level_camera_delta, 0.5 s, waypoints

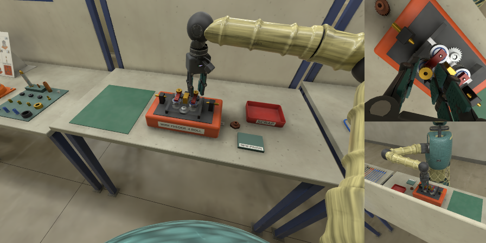R 57 377 581, 0 100 0, -97 0 -23, 32. Base. Head -7 44. Camera 530, 0 70 72, 100 0 0

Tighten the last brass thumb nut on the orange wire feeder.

R501500500500436499480 B500500500 E503499
